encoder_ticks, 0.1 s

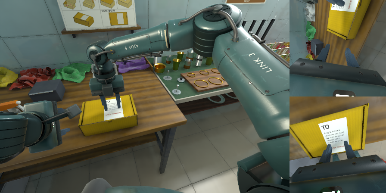R joints 110 11 -115 79 -62 76 64, 485 -21 95, -7 1 -100, -7 -100 0, 40. L joints 120 43 -121 140 -132 71 14, 429 135 129, 71 -7 -70, -70 5 -71, 50. Torso joints 262. Base. Camera 110 -28 439, 72 -25 -64, -33 -95 0
3298,2169,745,2947,1343,2916,2778,40,3414,2533,669,3645,549,2854,2210,50,262,0,0,2048

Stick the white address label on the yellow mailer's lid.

3307,2183,744,3001,1338,2899,2813,40,3452,2633,649,3638,605,2806,2091,50,262,0,0,2048
